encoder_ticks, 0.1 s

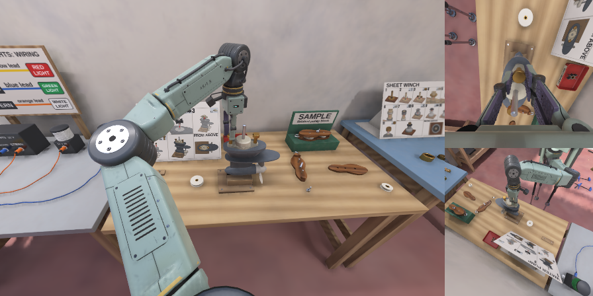R joints -43 108 72 83 -107 -109 29, 756 -13 1042, 0 0 -100, 97 26 0, 24. Torso joints 618. Base. Head 2 37. Camera 242 2 1362, 80 2 -60, 3 -100 0
1564,3278,2866,2990,836,803,2378,24,618,0,0,2048,2068,2471

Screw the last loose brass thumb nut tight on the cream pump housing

1563,3285,2874,2987,829,810,2711,0,618,0,0,2048,2068,2471
